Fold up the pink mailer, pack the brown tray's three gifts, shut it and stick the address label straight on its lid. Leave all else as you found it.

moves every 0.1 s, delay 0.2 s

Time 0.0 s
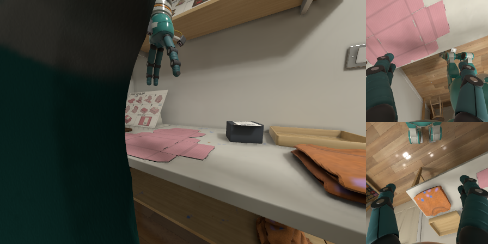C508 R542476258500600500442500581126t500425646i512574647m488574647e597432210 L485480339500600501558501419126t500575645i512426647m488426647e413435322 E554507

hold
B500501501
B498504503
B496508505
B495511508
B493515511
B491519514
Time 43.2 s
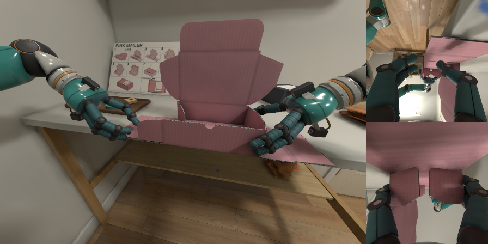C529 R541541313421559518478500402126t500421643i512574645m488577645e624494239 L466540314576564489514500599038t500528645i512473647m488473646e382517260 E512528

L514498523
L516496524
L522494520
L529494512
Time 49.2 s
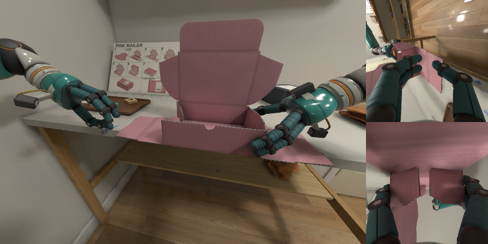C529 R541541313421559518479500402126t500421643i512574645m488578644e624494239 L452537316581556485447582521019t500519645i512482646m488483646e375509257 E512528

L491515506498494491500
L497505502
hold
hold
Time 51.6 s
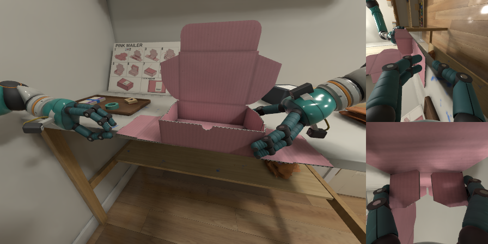C529 R541542313421559518478500402126t500421642i512578644m488582641e624494239 L447546320592539494461592510019t500519645i512482646m488483646e378518251 E512528

Rt500500501i500498501
Rt500499500
Rm500498501
R499500500i500498501
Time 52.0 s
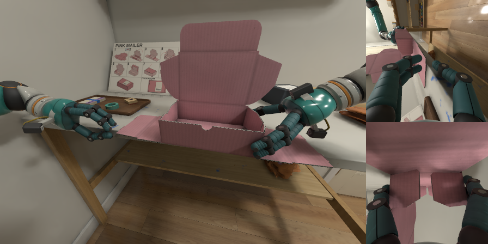C529 R541542313421559518478500402126t500419642i512578644m488583641e624494239 L447546320592539494461592510019t500519645i512482646m488483646e378518251 E512528

R499500499i500499501m500499501
Rt500501501
hold
hold
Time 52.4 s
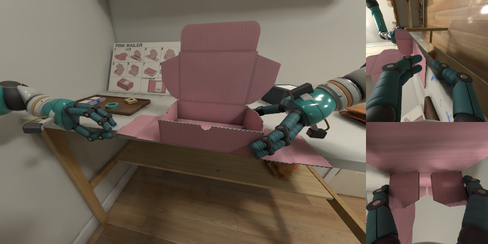C529 R540542313421559518478500402126t500418641i512578645m488582641e624494239 L447546320592539494461592510019t500519645i512482646m488483646e378518251 E512528

Rt500501500i500499500m500499500
L504502501t500499500e505506501
Rm500500499 L511506502500502498500t500496499i500503499m500503499e510509506
Rt500501501 L517506501t500499500i500501500m500500501e510508507
L519503498500501499500t500496499i500503499m500503499
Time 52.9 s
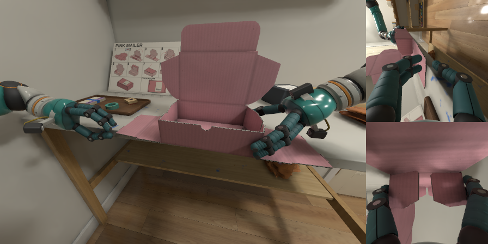C529 R540542313421559518478500402126t500417641i512578645m488582641e624494239 L447546321592539494461592510019t500519645i512482646m488483646e379519251 E512528

Rm500500501 L515501497t500499501i500502501m500502501
L507500498t500498500i500501500m500502500
Lt500500501i500501501
L500500500
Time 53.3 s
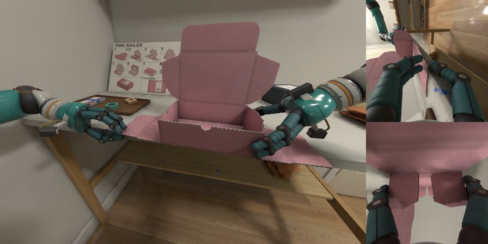C529 R540541313421559518478500402126t500417641i512578644m488583640e624494239 L454548320592537492464593511014t500516645i512484646m488484646e382521253 E512528

Lt500496500i500504500m500505500
Lt500495500i500505500
Lt500495500i500505500m500505500
Lt500495500i500505500m500505500
Lt500495500i500505500m500505500
